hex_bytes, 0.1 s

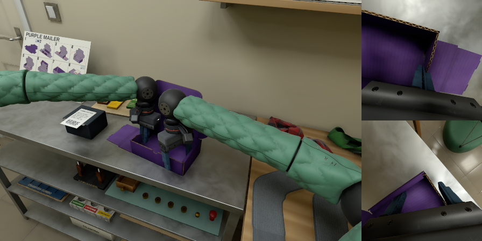R 16 527 521, 11 99 -11, -77 1 -64, 82. L -117 547 647, -5 99 -9, -88 0 47, 2. Base. Camera 563, 3 57 82, 100 -5 0

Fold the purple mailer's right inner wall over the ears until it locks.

7FA7FC81D800800800402800800800800800800FFF800800800
